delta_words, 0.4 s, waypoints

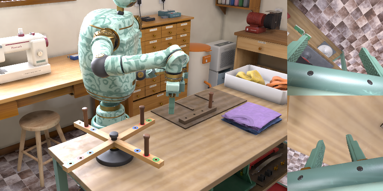R 107 552 1155, -2 100 0, 10 0 100, 46. L 244 817 2018, 0 100 0, 26 0 97, 110. Base. Camera 1552, 0 40 92, 100 0 0

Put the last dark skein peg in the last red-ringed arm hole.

R right 85 away 133 tipaway 0 L right 0 B500500500
